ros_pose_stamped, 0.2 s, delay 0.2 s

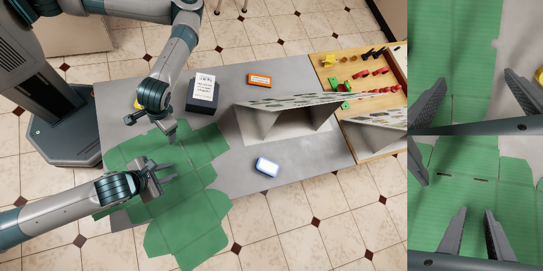R 700 174 19, 16 56 -81, 96 -28 0, 30. L 569 252 32, 6 -1 -100, -100 6 -6, 100. Base. Camera 775 119 769, -11 30 -95, 70 70 14
right_pose: {position: {x: 0.6998, y: 0.1736, z: 0.0194}, orientation: {x: -0.760, y: -0.573, z: -0.245, w: 0.183}}
right_gripper: {position: 0.0299}
left_pose: {position: {x: 0.5694, y: 0.2523, z: 0.0316}, orientation: {x: -0.687, y: 0.726, z: -0.022, w: 0.018}}
left_gripper: {position: 0.1005}
base: {forward: 0.0000, left: 0.0000, turn_left: 0.000}

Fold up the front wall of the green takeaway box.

right_pose: {position: {x: 0.6998, y: 0.1734, z: 0.0095}, orientation: {x: -0.762, y: -0.573, z: -0.240, w: 0.180}}
left_pose: {position: {x: 0.5770, y: 0.2515, z: 0.0133}, orientation: {x: -0.687, y: 0.726, z: -0.022, w: 0.018}}
base: {forward: 0.0000, left: 0.0001, turn_left: 0.000}
